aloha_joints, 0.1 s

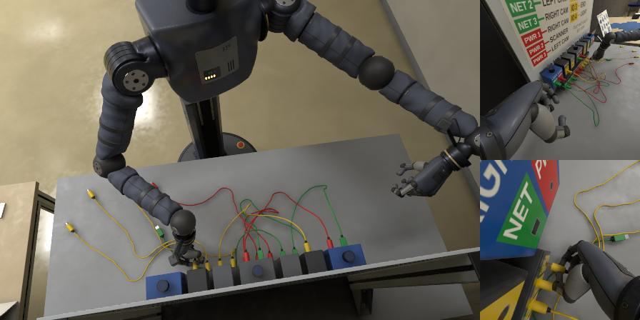R joints 10 35 -23 101 18 -85 154, 515 -313 40, 60 31 -74, -32 -75 -58, 3, tips 18 33 106, 18 59 108, 6 45 62, -10 43 56, -22 42 51. L joints 73 30 -35 34 89 -103 -47, 620 291 297, -41 -25 -88, -52 86 0, 16, tips 17 -25 106, 17 -69 107, 7 -44 74, -10 -40 66, -22 -40 59. Torso joints 853. Base. Camera 666 -243 1108, -35 21 -91, 49 87 1
[1.266, 0.524, -0.616, 0.599, 1.560, -1.802, -0.821, 0.17, 0.017, -0.025, 0.106, 0.017, -0.069, 0.107, 0.007, -0.044, 0.074, -0.010, -0.040, 0.066, -0.022, -0.040, 0.059, 0.173, 0.613, -0.405, 1.769, 0.316, -1.491, 2.688, 0.04, 0.018, 0.033, 0.106, 0.018, 0.059, 0.108, 0.006, 0.045, 0.062, -0.010, 0.043, 0.056, -0.022, 0.042, 0.051, 0.853, 0.000, 0.000, 0.000]

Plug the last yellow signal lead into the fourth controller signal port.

[1.266, 0.525, -0.616, 0.600, 1.561, -1.802, -0.820, 0.17, 0.017, -0.025, 0.106, 0.017, -0.068, 0.107, 0.007, -0.044, 0.074, -0.010, -0.040, 0.066, -0.021, -0.040, 0.058, 0.183, 0.611, -0.405, 1.757, 0.319, -1.489, 2.680, 0.00, 0.019, 0.038, 0.104, 0.020, 0.052, 0.105, 0.006, 0.045, 0.062, -0.010, 0.042, 0.056, -0.021, 0.041, 0.051, 0.853, 0.000, 0.000, 0.000]
